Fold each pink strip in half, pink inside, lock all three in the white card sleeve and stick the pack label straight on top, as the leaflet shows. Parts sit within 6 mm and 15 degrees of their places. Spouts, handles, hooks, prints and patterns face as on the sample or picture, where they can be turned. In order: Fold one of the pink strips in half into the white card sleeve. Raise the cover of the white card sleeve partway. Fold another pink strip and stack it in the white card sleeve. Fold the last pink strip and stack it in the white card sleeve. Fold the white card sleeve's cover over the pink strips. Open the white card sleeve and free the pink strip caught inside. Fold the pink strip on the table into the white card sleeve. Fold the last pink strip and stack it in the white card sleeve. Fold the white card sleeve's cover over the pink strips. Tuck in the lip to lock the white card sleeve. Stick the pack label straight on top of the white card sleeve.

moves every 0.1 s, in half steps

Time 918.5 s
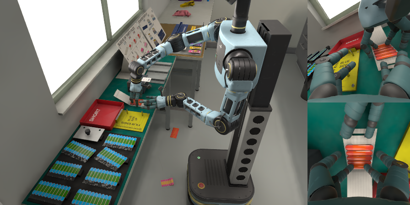C537 R466713543492600502480500402078t518453631i519547631m481520631r481480631e530642587 L478705522402516510516540590104t519588618i519469631m481485631r481565632e578686456

R507504498504500522500
hold
R502500499501500504500
hold
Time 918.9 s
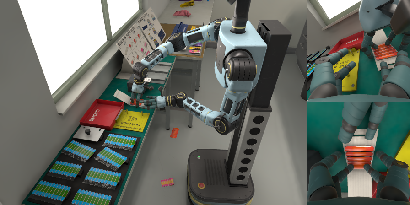C537 R466713543482598504480500402078t518453631i519547631m481520631r481480631e531642591 L478705522402516510516540590104t519588618i519469631m481485631r481564632e578686456

hold
hold
hold
hold
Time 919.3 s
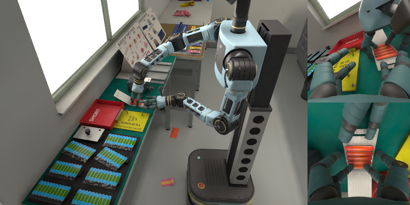C537 R466713543482598504480500402078t518453631i519547631m481520631r481480631e531642591 L478705522402516510516540590104t519588618i519469631m481485631r481564632e578686456

hold
Rt500504500i500496500
Rt500510500i500494500
hold
Rt500509500i500494500
